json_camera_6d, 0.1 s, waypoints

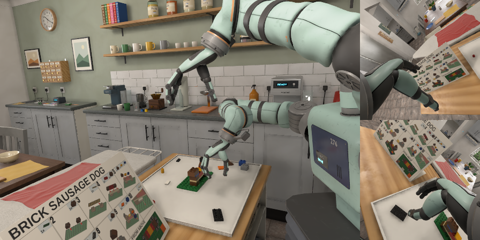R 123 179 852, 14 99 7, -99 14 4, 39, tips 12 14 104, 20 65 105, 5 66 105. L 29 -49 594, 6 97 22, 100 -5 -4, 81, tips 13 10 103, 18 -89 104, 3 -90 105. Base. Camera 1385, -6 -97 -22
{"right": {"position": [0.123, 0.179, 0.852], "rotation": [-0.034, 0.073, -0.997, -0.990, 0.136, 0.044], "gripper": 0.039, "thumb": [0.012, 0.014, 0.104], "index": [0.020, 0.065, 0.105], "middle": [0.005, 0.066, 0.105]}, "left": {"position": [0.029, -0.049, 0.594], "rotation": [0.027, -0.222, 0.975, 0.998, -0.048, -0.039], "gripper": 0.081, "thumb": [0.013, 0.010, 0.103], "index": [0.018, -0.089, 0.104], "middle": [0.003, -0.090, 0.105]}, "base": [0.000, 0.000, 0.000]}

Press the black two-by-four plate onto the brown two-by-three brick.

{"right": {"position": [0.129, 0.270, 0.873], "rotation": [-0.038, 0.063, -0.997, -0.989, 0.140, 0.047], "gripper": 0.039, "thumb": [0.012, 0.013, 0.104], "index": [0.020, 0.065, 0.105], "middle": [0.005, 0.065, 0.105]}, "left": {"position": [0.029, -0.049, 0.595], "rotation": [0.027, -0.222, 0.975, 0.998, -0.049, -0.039], "gripper": 0.081, "thumb": [0.013, 0.010, 0.103], "index": [0.018, -0.089, 0.104], "middle": [0.003, -0.090, 0.105]}, "base": [0.000, 0.000, 0.000]}
